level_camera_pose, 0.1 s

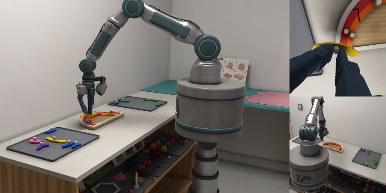R -288 474 1653, 1 100 -1, 79 0 61, 10. Base. Camera 1332, 0 23 97, 100 -2 0
R428619663501600499579500561010 B500500500

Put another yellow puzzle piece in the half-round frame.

R429619678500600500574500567008
